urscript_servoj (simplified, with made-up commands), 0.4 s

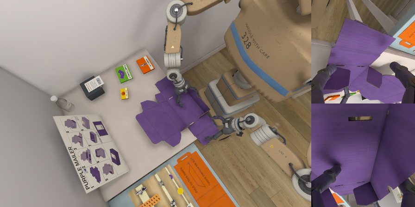R joints 81 11 -116 76 -39 21 -28, 345 -19 28, -25 48 -84, -96 -19 18, 86, tips 0 -52 146, 0 51 146. L joints 72 49 -124 133 -7 -59 -15, 325 177 56, 52 -30 -80, 71 67 21, 105, tips 0 61 146, 0 -61 147. Torso joints 506. Base. Camera 603 254 971, -7 -34 -94, -92 39 -7
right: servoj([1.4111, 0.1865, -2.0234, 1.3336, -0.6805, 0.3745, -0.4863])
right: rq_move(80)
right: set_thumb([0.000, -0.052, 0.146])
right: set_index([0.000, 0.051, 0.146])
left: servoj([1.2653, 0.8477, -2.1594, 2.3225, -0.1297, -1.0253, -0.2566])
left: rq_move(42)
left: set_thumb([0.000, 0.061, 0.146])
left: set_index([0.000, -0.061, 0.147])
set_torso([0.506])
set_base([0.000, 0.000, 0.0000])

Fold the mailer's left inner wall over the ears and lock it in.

right: servoj([1.4006, 0.1613, -2.0353, 1.2823, -0.6951, 0.4242, -0.4912])
right: rq_move(111)
right: set_thumb([0.000, -0.048, 0.146])
right: set_index([0.000, 0.049, 0.147])
left: servoj([0.8065, 1.0339, -2.1155, 2.3714, 0.7714, -0.8274, -1.4838])
left: rq_move(41)
set_torso([0.504])
set_base([0.000, 0.000, 0.0002])
